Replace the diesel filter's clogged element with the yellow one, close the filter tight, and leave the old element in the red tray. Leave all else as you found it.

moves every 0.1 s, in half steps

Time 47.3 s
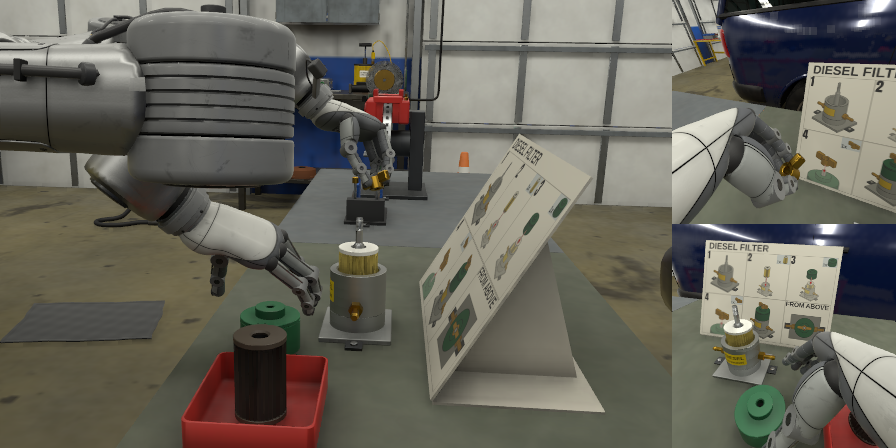C514 R479572452511586551598500480104t509492633i525611635m507613636r489613632e481508355 L518548523526587459416500446012t516466634i525437635m507439635r489444631e400497565

R499532517i500497500r500495500 Lt494477492
R501548527t501505500i500496500m500496500 Lt494477492
R503556531t501504500i500496500m500495500r500496500 Lt494477492
R501552527500498500500t501505500i500496500r500496500 Lt494477492
R500540521t501505500i500496500m500495500r500496500e495536522 Lt494477492
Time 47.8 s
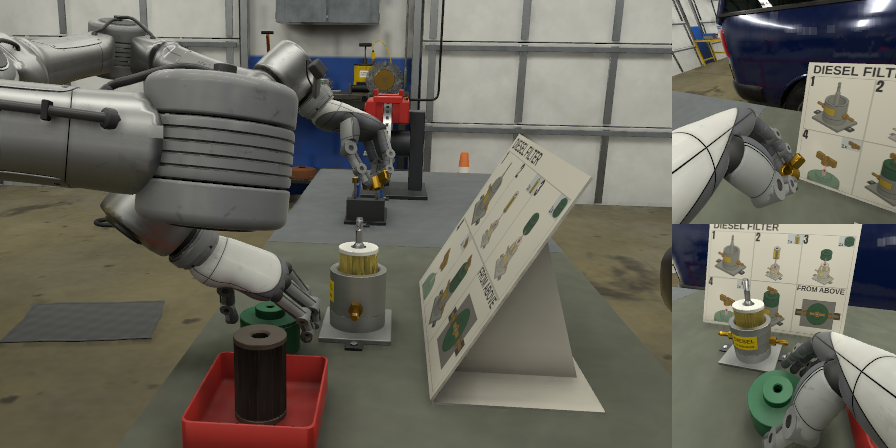C514 R480585459510586550598500481087t511501634i525603636m506605635r489605632e480517362 L518548523526587459416500446012t516466634i525437635m507439635r489444631e400497565

R501522511t501505500i500496500m500495500r500496500e497526510 Lt494477492
R499508504t501505500i500496500m500495500r500496500 Lt494477492
Rt501505500i500496500m500495500r500496500 Lt494477492
Rt500501500i500496500m500495500r500496500 Lt494477492
Rt500499500i500496500m500495500r500496500 Lt494476492
Ri500496500m500500499r500495500 Lt494476492
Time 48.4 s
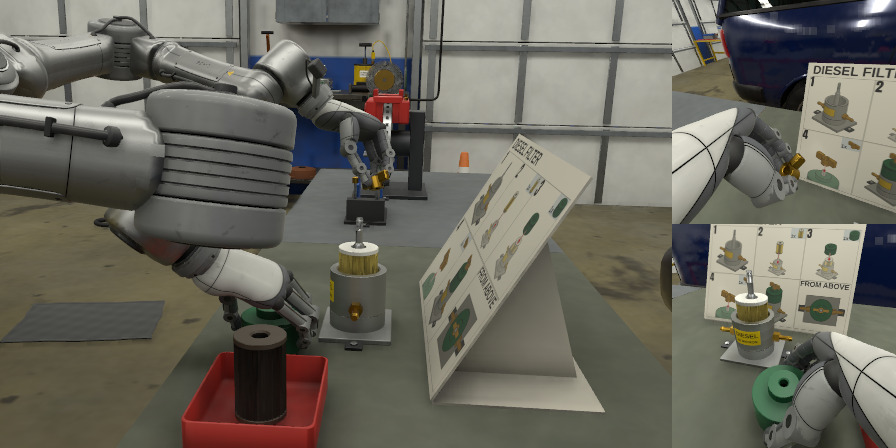C514 R480587460510586550598500481077t511505634i525597636m506598636r489599631e479520363 L518548523526587459416500446012t516466634i525437635m507439635r489444631e400498565

Ri500496500m500501500r500495500 Lt494476492
Rt501510500m500498500r500495500 Lt494476491
Rt501522499i499491500m500494500 Lt495476491
Rt502532497i499485500m500490499 Lt495476491
Rt502530497i499484499 Lt495477492
Rt502530496i499482499m500488499r500496500 Lt495477492m499509496
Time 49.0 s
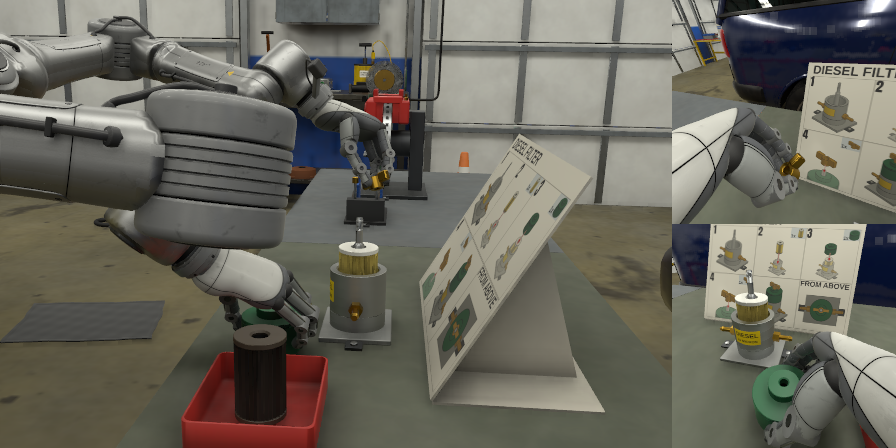C514 R480587461510586550598500481072t512508634i525596636m506597635r489593631e479520363 L517548523526587459416500446012t516466634i525437635m507438636r489444631e400498565

R498496499t501530496 Lt495477492
R498478499t501530496r500495500 Lt495477492
R498454499t501530496 Lt495477492
R498424499t501531496 Lt495477492
R497402497t501531496m500489499 Lt495477492
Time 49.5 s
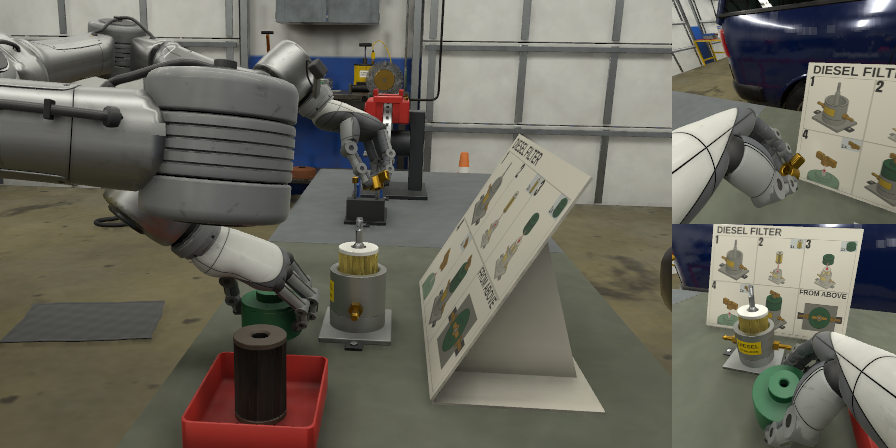C514 R480581461510586550598500481072t512508634i525595636m506597635r489592632e480514363 L518548523526587459416500446012t516466634i525437635m507439636r489444631e400498565

R501388498t501531496 Lt495477492
R507386504t501531496 Lt495477492
R524394512500502500500t501531496 Lt495477492
R543402523t501531496 Lt495477492
R561422536500502500500t501531496 Lt495477492
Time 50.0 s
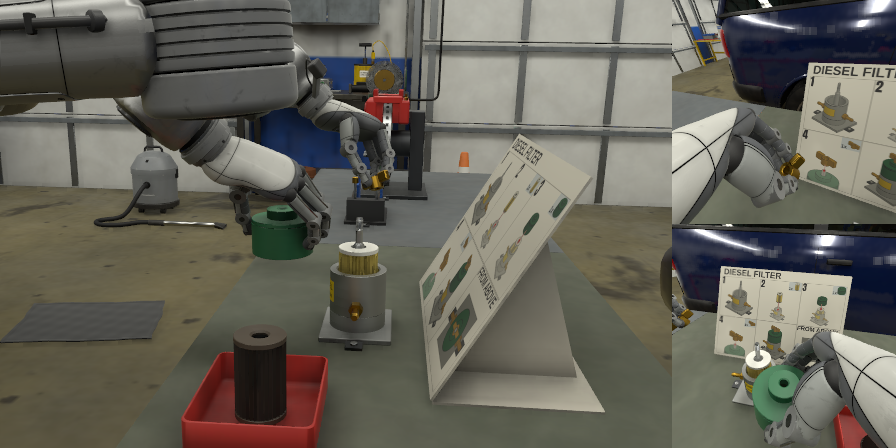C514 R484554462511586550598500480072t512508634i525595636m506597635r489592632e480497362 L517548523526587459416500446012t516466634i525437635m507439636r489444631e400498565

R575440545501504498500t501531496 Lt495477492
R584460550501506498500t501531496 Lt495477492
R586472549501506498500t501531496 Lt495477492
R570506538t501531496e499526533 Lt495477492
R546538523t501531496 Lt495477492
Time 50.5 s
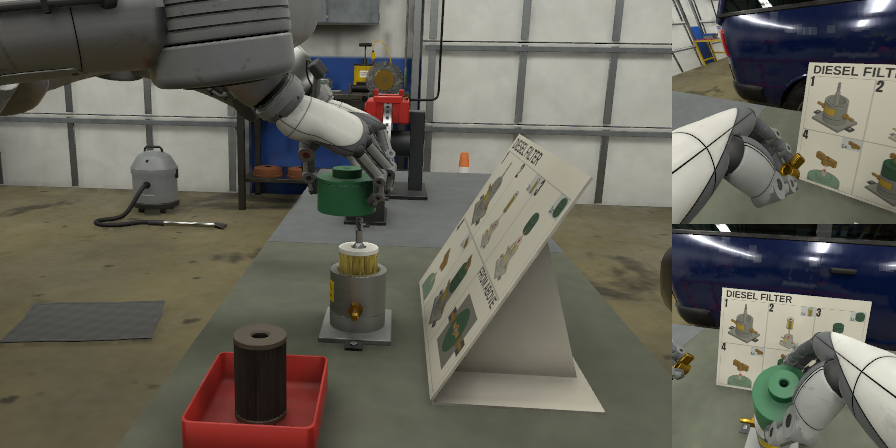C514 R506543476512586549597500476072t512508634i525595636m506597635r489592632e479494370 L518548523526587459416500446012t516466634i525437635m507439636r489444631e400498565

R521554510t501531496 Lt495477492
R506550502t500531496 Lt495477492
R497534497501502498500t500531496 Lt495477492
Rt500531496 Lt495477492
R497500497t500531496 Lt495477492
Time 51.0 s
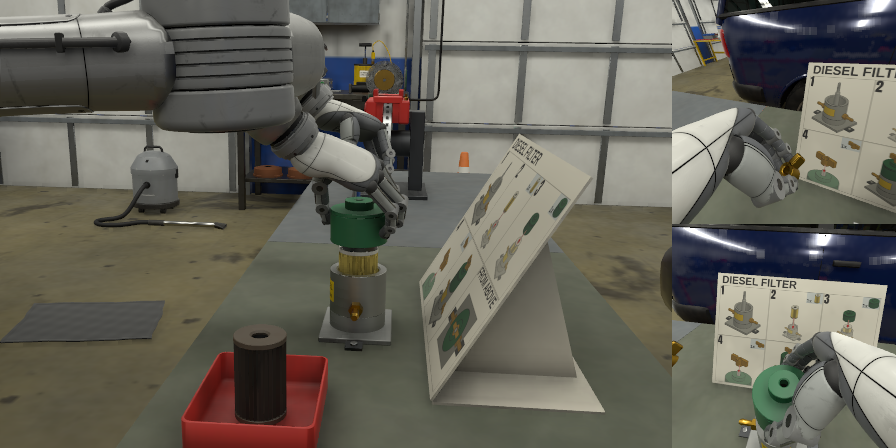C514 R509554477513586550597500475072t512508634i525595636m506597635r489592632e479501372 L518548523526587459416500446012t516466634i525437635m507439636r489444631e400497565

Rt500531496 Lt495477492
Rt500531496 Lt495477492
Rt500531496 Lt495477492
R497498497t500531496 Lt495477492
R498506499t500531496 Lt495477492
R499512502t500531496 Lt495477492
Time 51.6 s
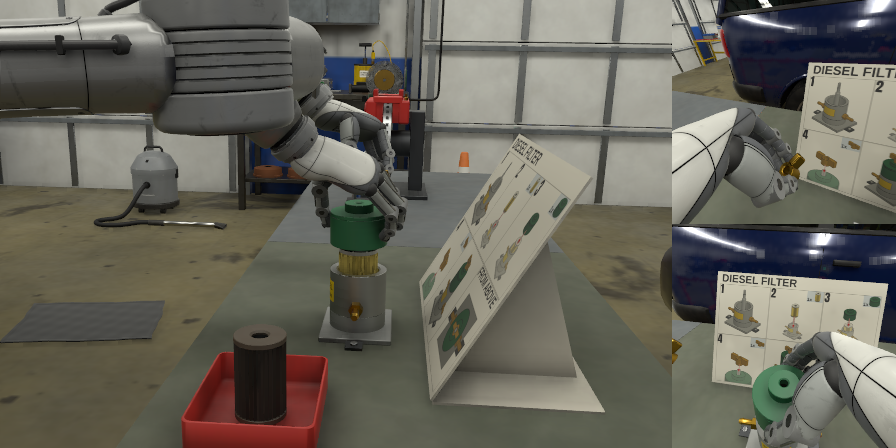C514 R509555478513586550597500475072t512508634i525595636m506597635r489592632e479502372 L518548523526587459416500446012t516466634i525437635m507439636r489444631e400497565

R499516502t500531496 Lt495477492
R498520499t500531496 Lt495477492
R497524497t500531496 Lt495477492
R497526497t500531496 Lt495477492
R497526497t500531496 Lt495477492
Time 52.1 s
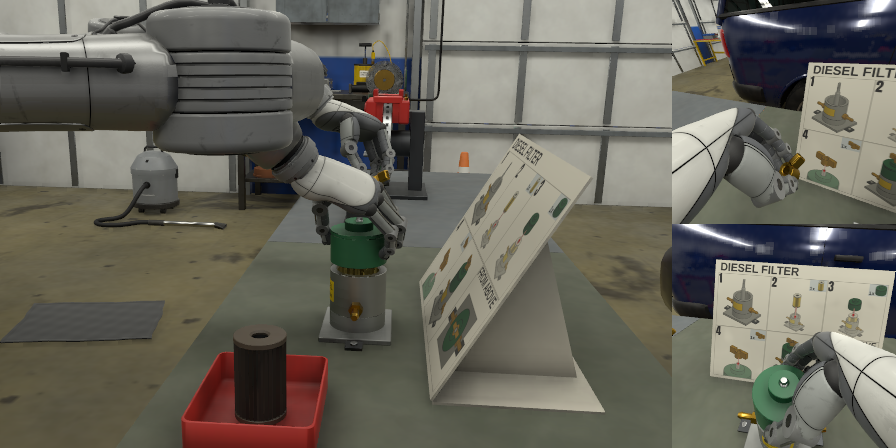C514 R509562478513586550597500475072t512508634i525595636m506597635r489592632e479505373 L518548523526587459416500446012t516466634i525437635m507439636r489444631e400497565

R498520496t499531496 Lt495477492
R498510496t499531496 Lt495477492
Rt499531496 Lt495477492
R497498497t499531496 Lt495477492
Rt499531496 Lt495477492
R498496499t499531496 Lt495477492
Rt499530496 Lt495477492
Rt499531496 Lt495477492
Rt499531496 Lt495477492
R497498497t499522498i499488500m500492499r500497500 Lt495477492
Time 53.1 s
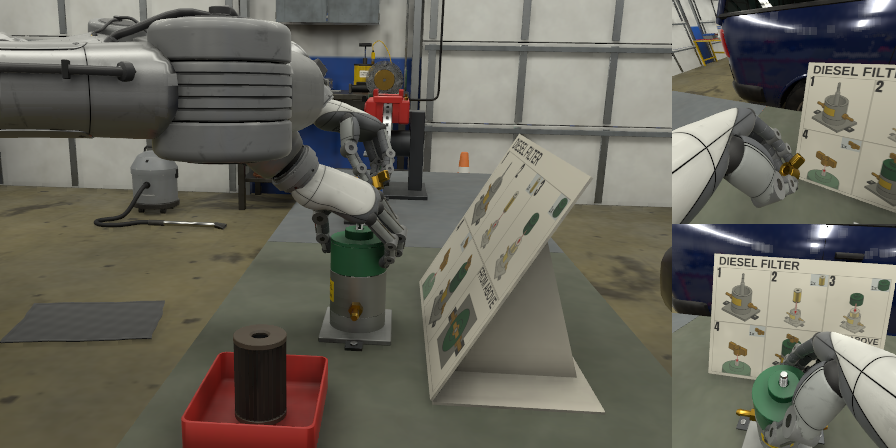C514 R509564478513586550597500475072t512507634i525595636m506597635r489592632e479507373 L518548523526587459416500446012t516466634i525437635m507439636r489444631e400498565

Rt500506500i500496500m500498500r500499500 Lt495477492
R498500499t500499500i500501500m500501500r500501500 Lt495477492
Lt495477492
Rt500499500i500501500m500501500r500502500 Lt495476492
Ri500501500m500501500 Lt495476492
Rt500498500i500503500m500504500r500504500 Lt495476492
Rt499493500i500507500m500507500r500509500 Lt495476491
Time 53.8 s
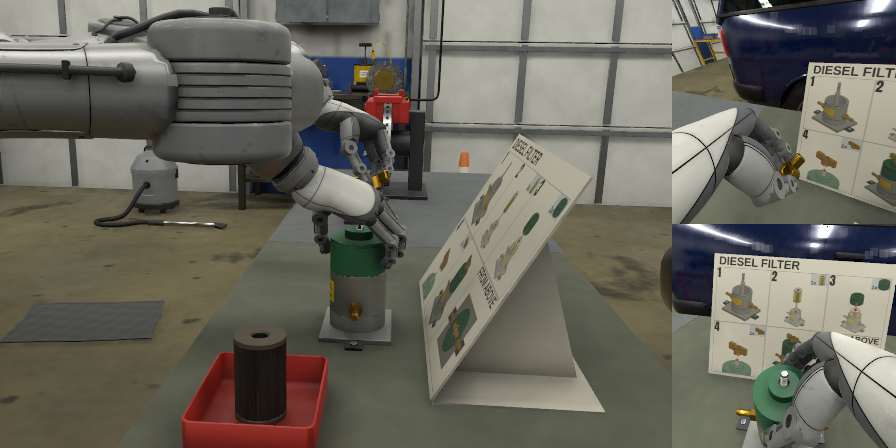C514 R509565478513586550597500475079t511504634i526598636m507600635r489596632e479507374 L518548523526587459416500446012t516466634i525437635m507439636r489444631e400498565

Rt498490500i499510500m500509500r500512500 Lt495476491
Rm500507500r500511500 Lt495476491
Lt495477491
Rm499500500 Lt495477492
Rm500499500 Lt495477492
Rt500501500 Lt495477492
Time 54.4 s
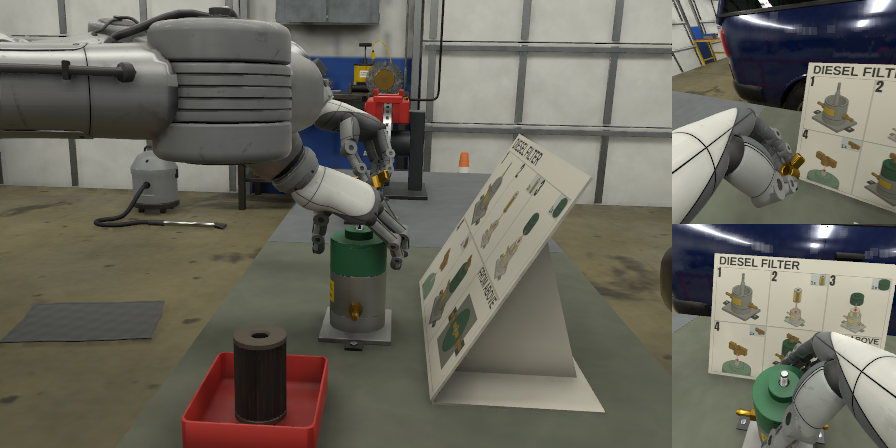C514 R509565478513586550597500475097t509494634i525608635m506608635r489608632e479507374 L518548523526587459416500446012t516466634i525437635m507439636r489444631e400498565

R498494496 L497496495503502500500t495476492
R496480492 L496494481507508501500t495476492
R494460485 L494490464512514502500t495476492
R492438475 L491488445516522503500t495476491
R491426464 L490486431520528504500t495476491
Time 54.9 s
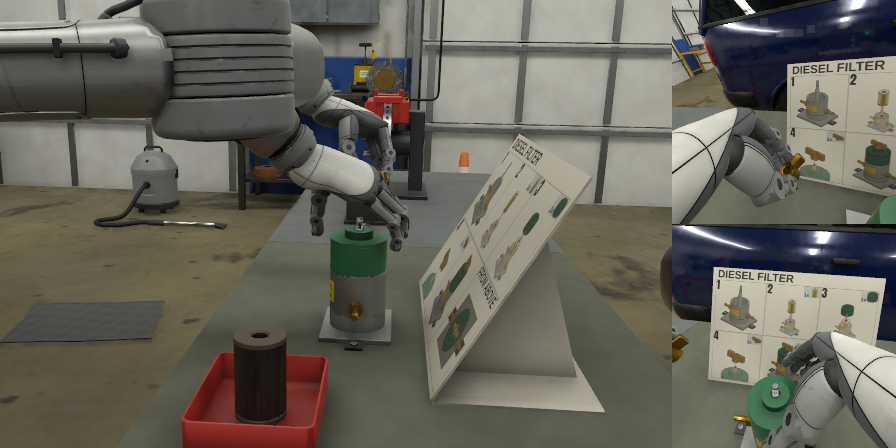C514 R509555475513586550597499475096t510495634i525608635m507607635r489608632e479503370 L516547515520591465410503457012t516466634i525437635m507439636r489444631e402498565

R493438437500502500500 L488484427522532505500t495476491
R494458414500504500500 L488484427522532505500t495476491
R497476398500506500500 L488484427522532505500t495477492
R497488395500506500500 L488486427522530505500t495477492
R497492392499506502500 L488486427522530505500t495477492
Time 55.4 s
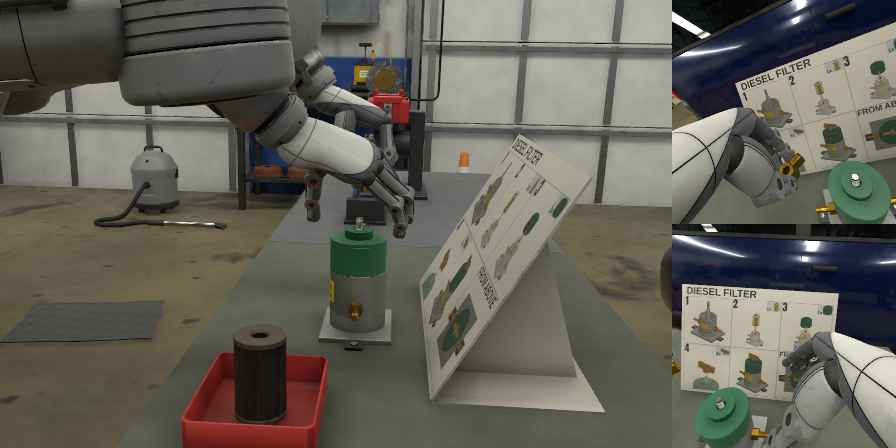C514 R508547454516585550596499471096t510495634i525608635m507607635r489608632e480495350 L513544499509597478402505482012t516466634i525437635m507439636r489444631e413499562

R497494392499506502500 L488486427522532505500t495476491e552496479
R497494392500506503500 L488484427522532505500t495476491
R497494392499506502500 L487486429520530504500t495476491
R497492392500506500500 L489496436519528505500t495477491
R495492394500506500500 L490508450516524506500t495477492
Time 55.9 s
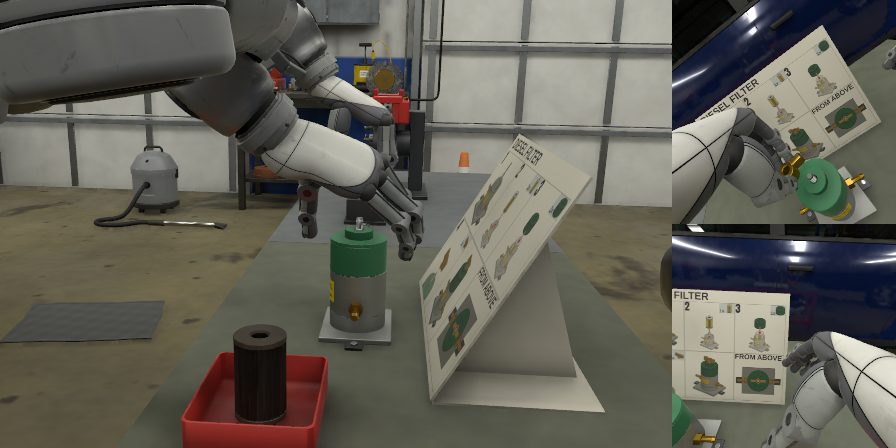C514 R507545424519585549594499465096t510495634i525608635m507607635r489608632e474493325 L510543481500600498401501512012t516466634i525437635m507439636r489444631e426498555

R497492395499506502500 L493522468509514502500t495477492
R498494404499506502500 L494530485t495476492
R496496424 L497522495t495476492
R497496448500504500500 Lt495476491
R498496472 Lt495476491
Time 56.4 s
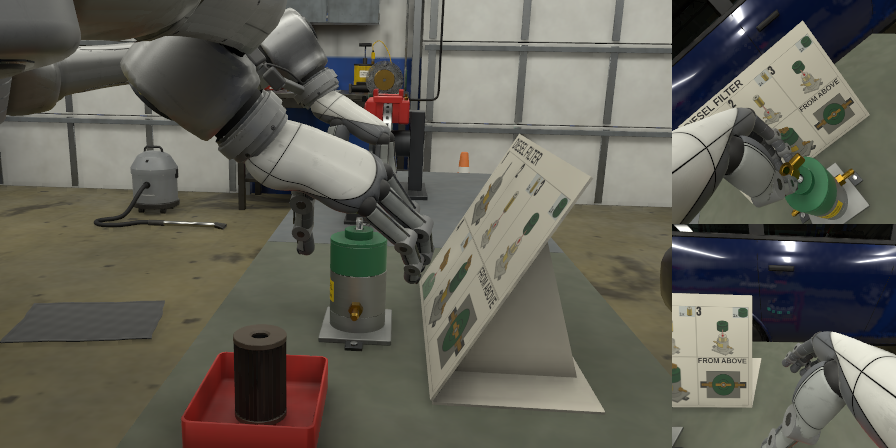C514 R507544405520585549592500462096t510495634i525608635m507607635r489608632e465491305 L509548478500600500401500516012t516466634i525437635m507439636r489444631e430501554

Lt495476491
Lt495476491
Lt495477492i497516494
Lt495477492
Lt495477491
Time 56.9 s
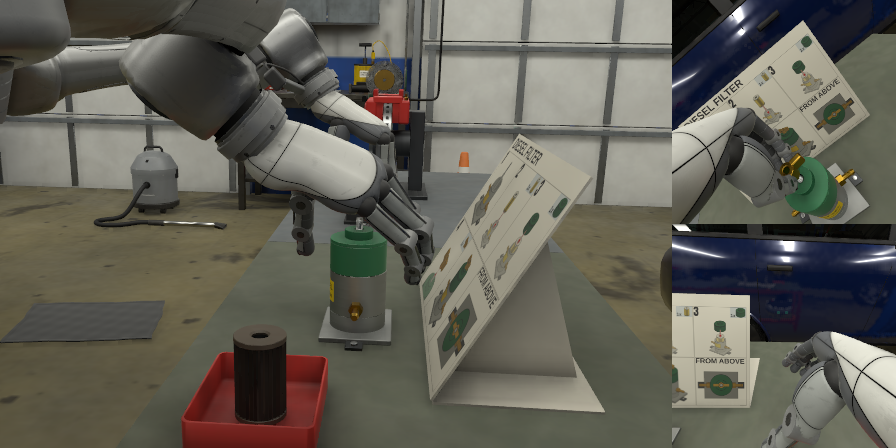C514 R507544404521585548592500461096t510495634i525608635m507607635r489608632e464491304 L510548478500600500401500516012t516466634i525437636m507439636r489444631e430501554

Lt495476491
L497496500t495476491
Lt495476491
Lt495476491
Lt495476491
Lt495477491
L498500499t495477491
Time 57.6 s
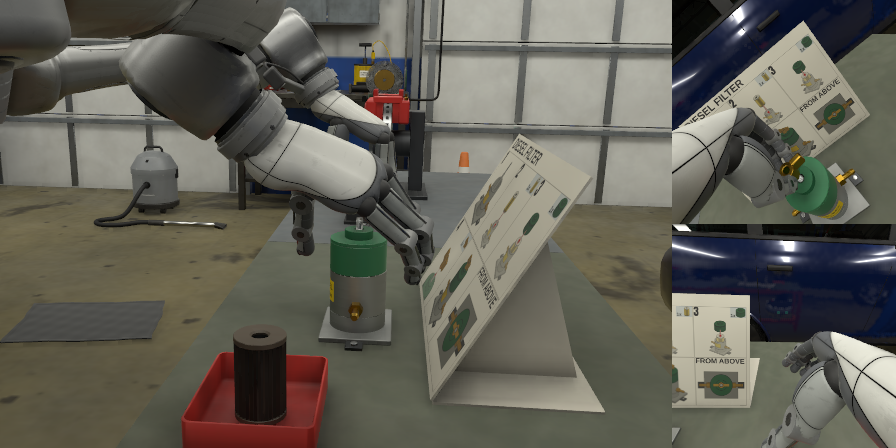C514 R507544404521585548592500461096t510495634i525608635m507607635r489608632e464491304 L509547478500600500401500516012t516466634i525437636m507439636r489444631e430501554

L498504499t495477491
L501508498t495476492m500508496
L501510498t495477492
L498508499t495476492
L498508499t495476491
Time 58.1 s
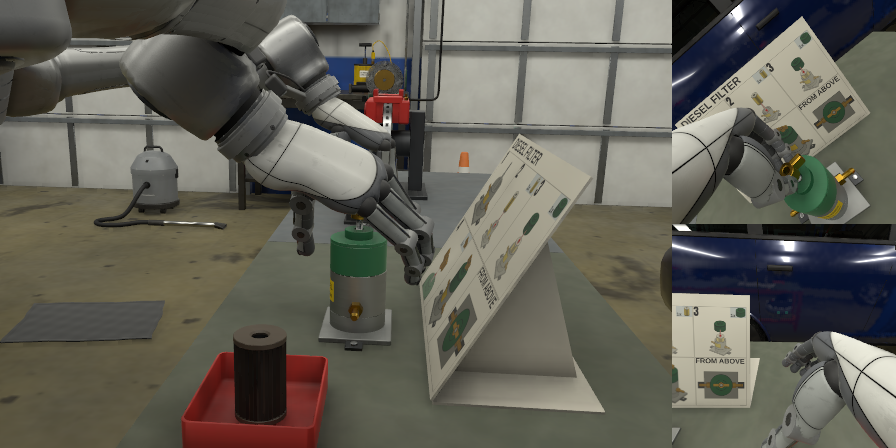C514 R507544404521585548592500461096t510495634i525608635m507607635r489608632e464491304 L510550478500600500401500516012t516467634i525437636m507439635r489444631e430503554

L498508499t495476491
L496510499t495476491
L496510499t495476491
Lt495476491
Lt495477492i497516493
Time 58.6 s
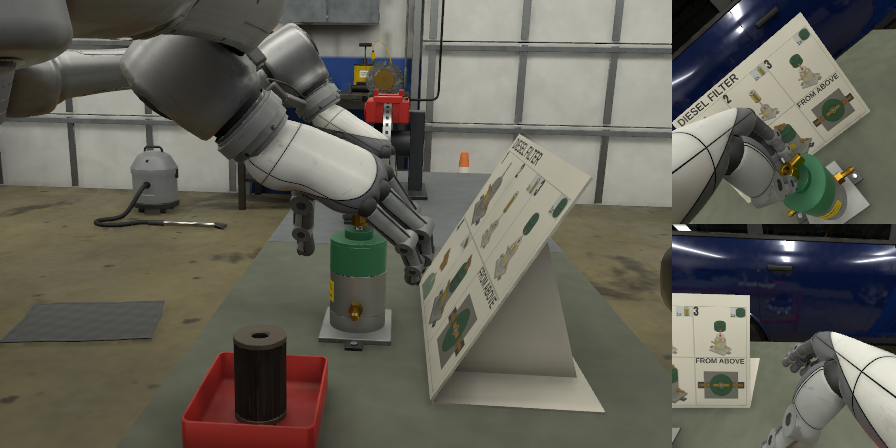C514 R507544404521585548592500461096t510495634i525608635m507607635r489608632e464491304 L510552478500600500401500516012t516466634i525437636m507438636r489444631e430504554

Lt495477492
Lt495477492
Lt496483495i498511496m500506498
Lt499495499i499503499m500502499
Lt500501500i500499500m500499500
Lr500499500
Lm500499500r500498500
Lt500501500i500500499m500499500
Lt499503500i500498500m500497500r500496500
